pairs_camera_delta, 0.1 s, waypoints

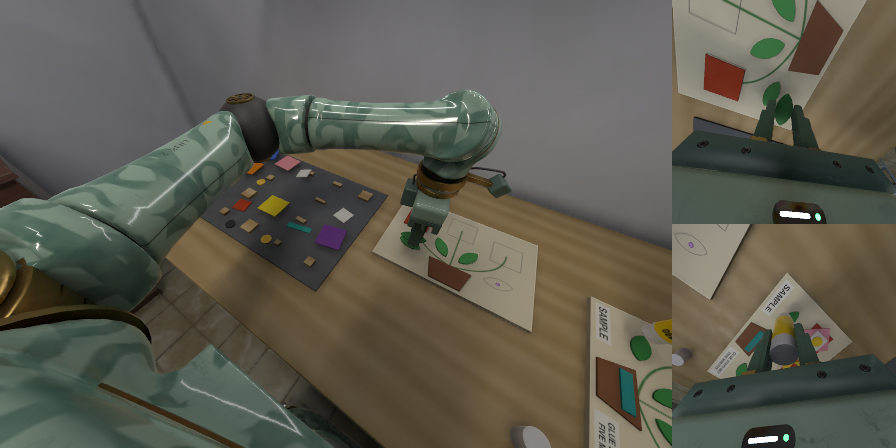R 470 130 288, 2 54 84, 95 -28 16, 29. L 155 20 442, 0 66 75, -39 69 -60, 23. Base. Head 32 49. Camera 413, 0 -66 -75

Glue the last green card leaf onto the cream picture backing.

R: position x=+0 y=+0 z=+0 rotation rx=-0.2 ry=+0.0 rz=-0.1 grip=-10 | L: position x=+47 y=+18 z=-15 rotation rx=+0.2 ry=+1.1 rz=-0.1 grip=-2 | base forward=+0 left=+0 turn_left=+0.0 | head pan=-0.4 tilt=-0.1
